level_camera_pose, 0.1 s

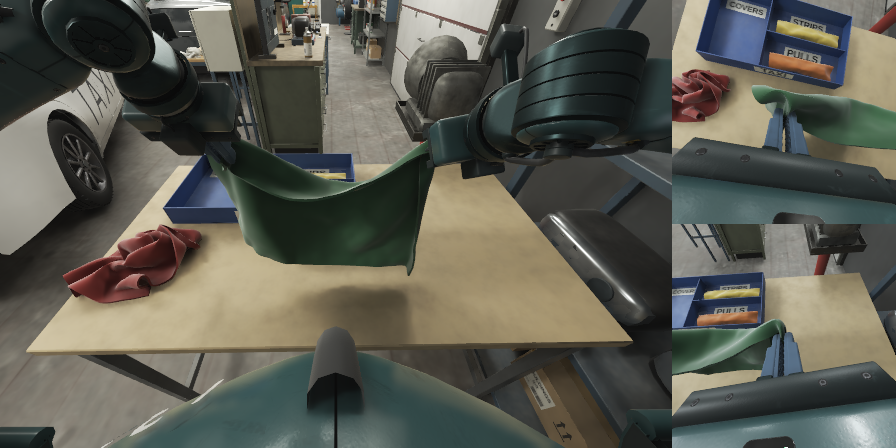R 167 191 346, 0 64 77, 98 -14 12, 4. L -175 191 344, -1 85 53, 100 1 0, 6. Base. Head 0 45. Camera 528, 0 71 71, 100 0 0
R542548336500564577598486512004 L456548336499585553600501500006 B500500500 E500500

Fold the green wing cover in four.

R542548337499565576598486512002 L456548337499585552600501501003
